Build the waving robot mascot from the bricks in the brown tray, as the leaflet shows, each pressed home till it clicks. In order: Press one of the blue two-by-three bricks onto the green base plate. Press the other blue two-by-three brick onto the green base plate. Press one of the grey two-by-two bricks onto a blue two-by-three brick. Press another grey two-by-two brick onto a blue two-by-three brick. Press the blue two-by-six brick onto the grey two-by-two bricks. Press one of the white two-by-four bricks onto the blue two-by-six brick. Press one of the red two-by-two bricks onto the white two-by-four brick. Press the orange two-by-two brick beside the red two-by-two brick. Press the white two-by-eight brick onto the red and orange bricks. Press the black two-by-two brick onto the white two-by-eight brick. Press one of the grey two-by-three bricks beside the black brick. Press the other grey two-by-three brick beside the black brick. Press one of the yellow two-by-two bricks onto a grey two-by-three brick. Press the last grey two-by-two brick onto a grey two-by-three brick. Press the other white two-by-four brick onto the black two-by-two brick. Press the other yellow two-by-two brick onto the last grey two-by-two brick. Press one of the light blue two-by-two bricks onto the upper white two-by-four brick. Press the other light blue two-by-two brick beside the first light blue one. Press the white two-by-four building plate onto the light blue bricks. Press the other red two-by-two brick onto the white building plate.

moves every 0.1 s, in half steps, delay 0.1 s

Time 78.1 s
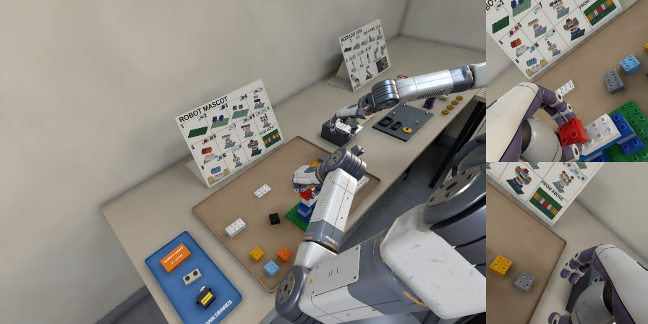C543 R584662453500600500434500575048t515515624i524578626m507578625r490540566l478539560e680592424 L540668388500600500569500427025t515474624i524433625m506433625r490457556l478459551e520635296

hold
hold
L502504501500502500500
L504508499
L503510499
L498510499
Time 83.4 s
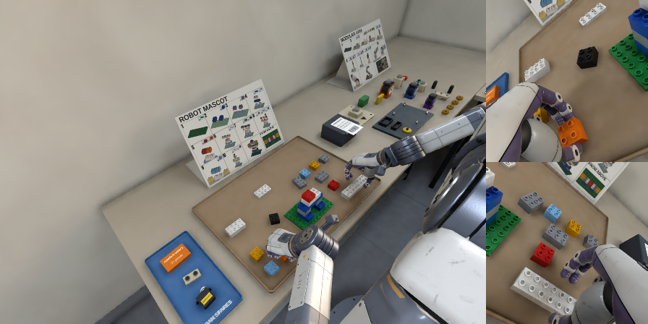C543 R590684413500600500436500577048t515515624i524578626m507578625r490540566l478539560e684608410 L517692349501600500570499429026t515474624i524433625m506433625r490460564l479461557e509624254

L500476500t503472490l500500498
L499448502r500500497l500500498
L499414508e473482503
L501390515500502500500r500499497l500499498e469482515
L505380527e471490528
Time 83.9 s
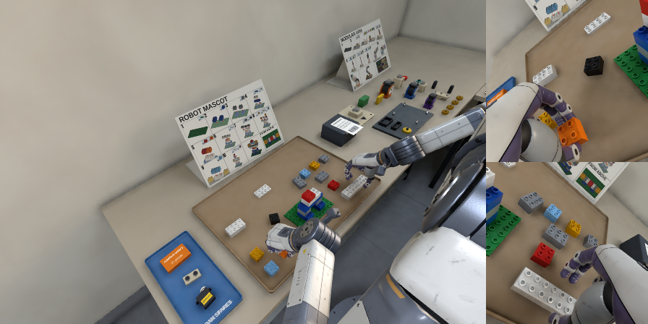C543 R590684413500600500436500577048t515515624i524578626m507578625r490540566l478539560e684608410 L517682350500600500571500429026t514474624i523433625m506433625r490460560l479461554e507622254

R500500500 L506382536e479502548
L512386549r500499498l500499498e485516573
L519392562e491524597
L530406578500502500500e501528623
L538420592r499499499l500499499
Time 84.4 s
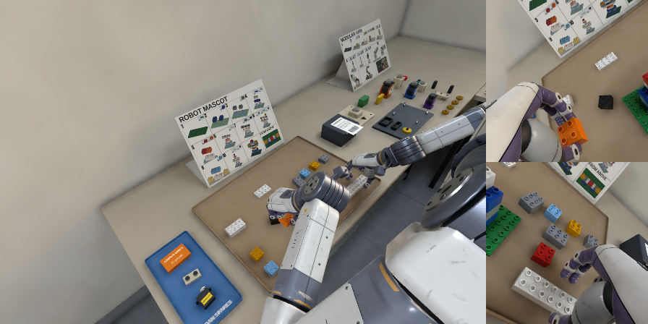C543 R590684413500600500436500577048t515515624i524578626m507578625r490540566l478539560e684609410 L519654359501600500570500428026t514474624i523433625m506433625r490459557l478459551e502623267

L550446598
L562470600
L574500598499502502500
L579528589e554510593
L573562568e551514554
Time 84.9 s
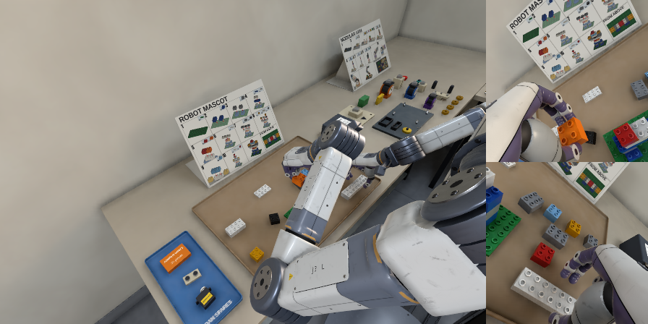C543 R590684413500600500436500577048t515515624i524578626m507578625r490540566l478539560e684609410 L533642383500600500569499428026t514474624i523433625m506433625r490458556l478458550e510629300

L563584550e548518525
L545598529501502498500e539522499
L528594516e526518486
L513576505e516512480
L506552502e508508484
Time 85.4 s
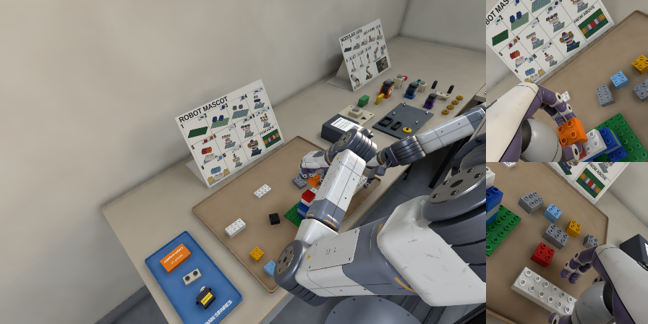C543 R590684413500600500436500577048t515515624i524578626m507578625r490540566l478539560e684609410 L547661395500600499568499427026t514474624i523433625m506433625r490458556l478458550e521633308

L501528498502500501500
hold
hold
hold
L498506499
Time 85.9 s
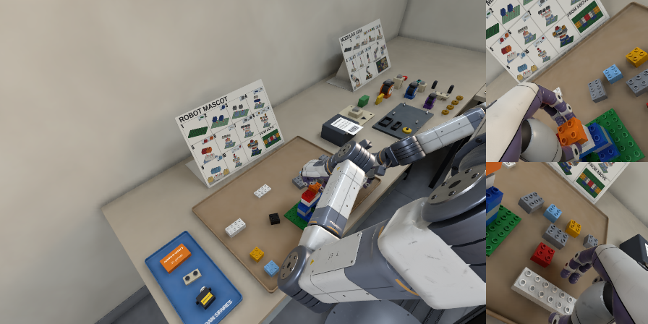C543 R590684413500600500436500577048t515515624i524578626m507578625r490540566l478539560e684608410 L547668395500600500568500427026t514474624i523433625m506433625r490458556l478458550e522634305

L497510497
L496512494
L498510495
L501506496
L505504498
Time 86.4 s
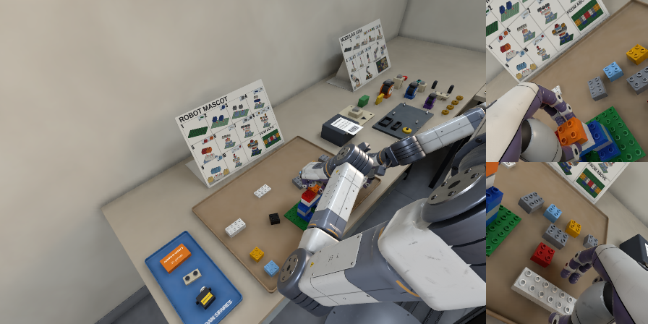C543 R590684413500600500436500577048t515515624i524578626m507578625r490540566l478539560e684608410 L547670394500600500568500427025t515474624i523433625m506433625r490458556l478458550e522634304

L502504501
L496502505
L495502502
L495502496
L501502496
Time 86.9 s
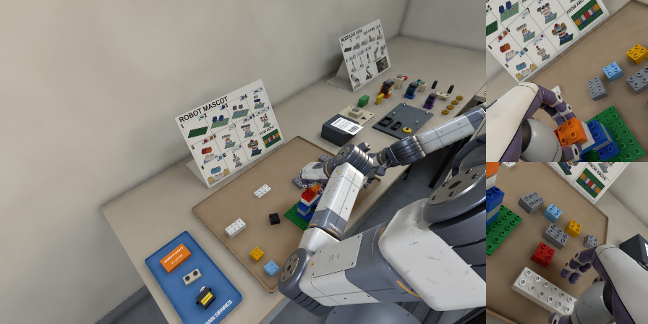C543 R590684413500600500436500577048t515515624i524578626m507578625r490540566l478539560e684608410 L547670394500600500568500427026t514474624i523433625m506433625r490458556l478458550e522634304

L505502498t502472490i499515496r500499500
L504508499
L500514500
L497518501
L497520501
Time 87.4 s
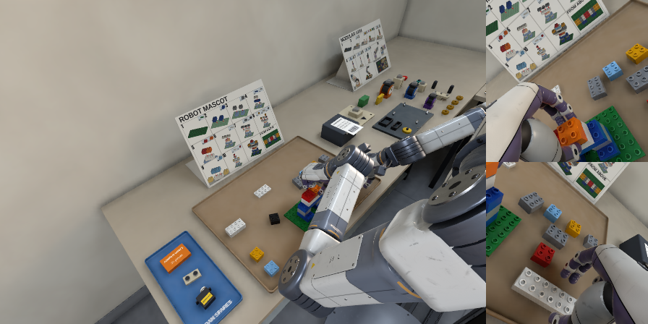C543 R590684412500600500436500577048t515515624i524578626m507578625r490540566l478539560e684608410 L547671394500600500568500427025t514474624i524434625m506433625r490457556l478458550e522634304

L499516502
hold
hold
R499530502t500512500i500488500m500489500e492510497 L500508500t501485496i499507498m500506498
R499552502501500498500e488520492 L500502500t501500500i500500501m500501500
R499548502t500512500i500487500m500488500e488520492 L500500500t500502500i500498500m500498500
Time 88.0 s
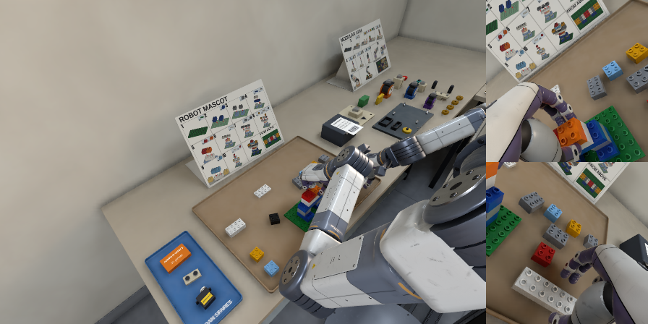C543 R590685412500600500436500577044t515517624i524576626m507576625r490540566l478539560e683609410 L547671394500600500568500427026t514474624i524434625m506433625r490457556l478458550e522634304

R499524502t500507500i500498499m500493500 L500498500t500504500i500496500m500496500
Rt502514496i499493498m499495498r500500499l500500499 Lt500509500i500489499m500489500r500501502l500501501
Rt504531489i498486495m499489495r500500497l501500497 L498496499t501510500i500488499m500489500r500500504l501502505
Rt505541480i497479492m499483491 L494478500500504500500t501506501i500492500m500493501r500501504l500502504
Rt505539482m499482492r500500497 L482456496500510500500t501502500i500498500m500498500r500502506l501502504e471484498
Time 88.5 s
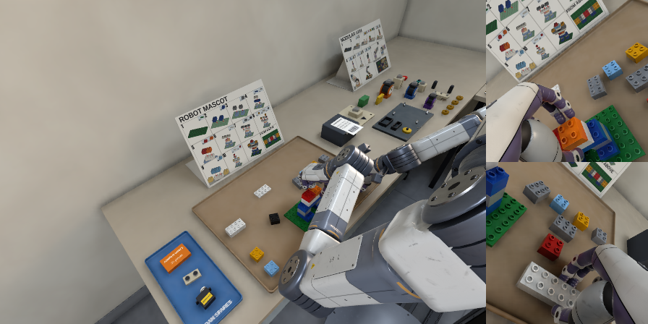C543 R590692413500600500436500577026t515526624i524567625m506568625r490540565l478539559e682612409 L547671394500600500568500427044t514483624i524424625m506423625r490458558l478459552e522634304

R500500500t505540481i497477492m499480491r500500497l501500498 L450448485500522500500r500502505l500501504e438472476
R500496500l501500498 L417458471500532500500t500499500r500501504e410460447
R498476499r500500497l500500498 L394486463500538500500l500499503
R492448497r500500497l500500498 L389514461501542498500r500500502l501500502
R478416490 L398546464501542498500
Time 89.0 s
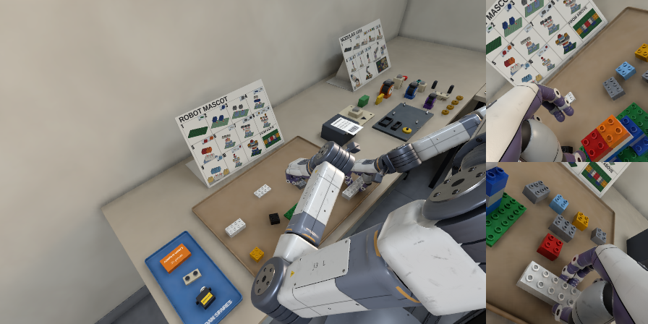C543 R590690413500600500436500577025t515527624i524567625m506567625r490540561l479539555e682611409 L533662389499600500552500415048t515485624i524422625m506422625r490460565l478461558e507627295

R462396482500498500500r500501497l500501498 L411568469500540500500
R440398472500496500500e457514519 L436582477500536500500
R422410464e429536515 L456586487500532500500
R405432456500498500500r500501499l500501499e401556503 L479570495501522498500
R395446450500496500500e382562492 L491550497501512498500
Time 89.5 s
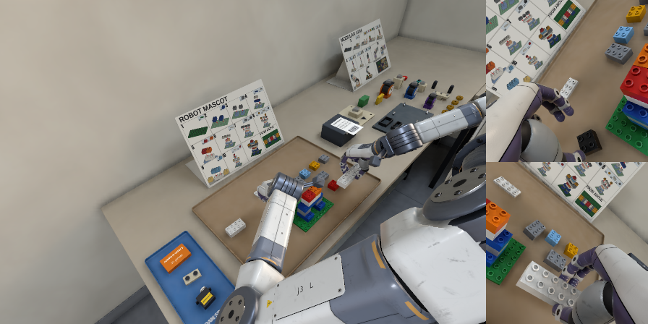C543 R579668408500600500435500576025t515527624i524567625m506567625r490541557l479540552e675612413 L513678383500600499522499402048t515485624i524422625m506422625r490460566l479461559e495618280

R388462446e368562483 L499528497
R388476446r499501499l500501499e366552476
R396494451500498500500e380540473
R409506457
R440520472500498500500
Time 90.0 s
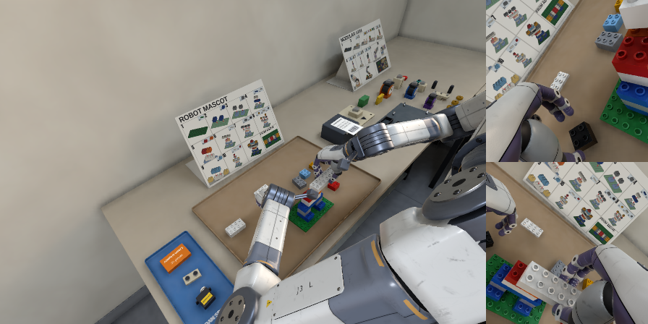C543 R552659395500600500434500575025t515527624i524567625m506567625r490542556l478542551e645626409 L512685382501600500516500401048t515485624i524422625m506422625r490460566l479461559e495618280

R465526484
R487520493
hold
hold
hold
